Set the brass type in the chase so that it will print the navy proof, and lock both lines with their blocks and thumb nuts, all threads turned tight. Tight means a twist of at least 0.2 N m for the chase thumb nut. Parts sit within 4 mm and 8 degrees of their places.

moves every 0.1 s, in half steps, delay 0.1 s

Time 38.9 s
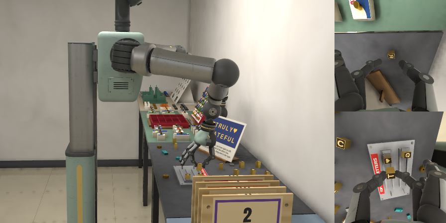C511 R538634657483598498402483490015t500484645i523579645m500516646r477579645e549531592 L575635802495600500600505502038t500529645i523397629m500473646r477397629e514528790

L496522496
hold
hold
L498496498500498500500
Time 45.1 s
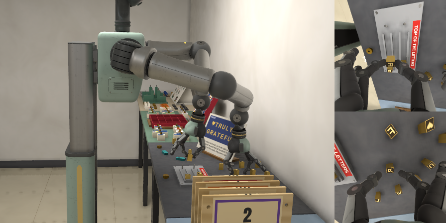C511 R578639653505600501600495503038t500471645i523602630m500527647r477602630e547541591 L527629661484599501598516494015t500518644i523423645m500485646r477422645e538523724

L490520475
hold
hold
hold
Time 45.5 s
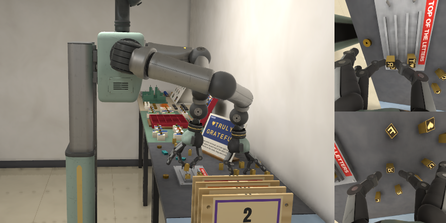C511 R578639653505600501600495503038t500471645i523602630m500527647r477602630e547541591 L526633656484599500598516494015t500518644i523423645m500485646r477422645e538525720

L496498502
hold
R498496502
hold
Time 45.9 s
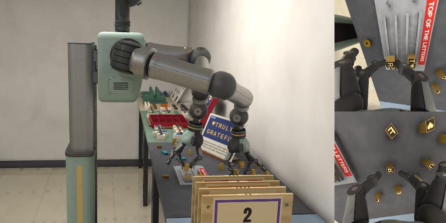C511 R578639653505600501600495503038t500471645i523602630m500527647r477602630e547541590 L526633656484599500598516494015t500518644i523423645m500485646r477422645e538526720

hold
hold
R500508502498502498500t500504500m500497500 L501512490500494500500
R500520502t500505500m500495500 L504524478502488498500
